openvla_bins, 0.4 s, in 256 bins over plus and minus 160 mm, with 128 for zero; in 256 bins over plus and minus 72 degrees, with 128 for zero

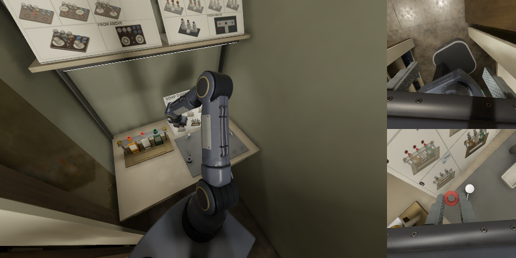R -86 -26 873, 10 31 95, 97 18 -16, 24. L -411 419 148, 0 66 75, -19 -74 65, 110. Base. Head -45 48. Camera 779, 0 -66 -75

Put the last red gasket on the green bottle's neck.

54 126 90 128 127 126 0 128 128 128 128 128 128 255 128 128 128 128 128
